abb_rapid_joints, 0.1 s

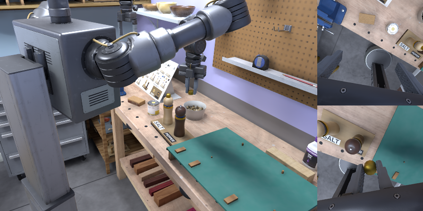R joints 112 26 -115 108 -70 14 -29, 508 -198 291, 0 0 -100, 32 -95 0, 25. L joints 136 26 -130 88 -75 40 144, 555 290 468, 0 0 -100, 0 -100 0, 110. Torso joints 919. Base. Camera -319 -783 725, 65 61 -45, 69 -72 1
T_ROB_R: MoveAbsJ [111.7,26.0,-114.5,107.6,-70.4,14.0,-28.9], vmax, fine, tool0;
T_ROB_R: g_MoveTo 24.9;
T_ROB_L: MoveAbsJ [135.5,25.7,-130.1,88.5,-74.9,40.4,143.6], vmax, fine, tool0;
T_ROB_L: g_MoveTo 110.0;
Set_torso [919.2];
Set_base [0.0,0.0,0.0];

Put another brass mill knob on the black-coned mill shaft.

T_ROB_R: MoveAbsJ [111.5,22.3,-114.2,106.0,-69.6,14.6,-37.1], vmax, fine, tool0;
T_ROB_R: g_MoveTo 0.0;
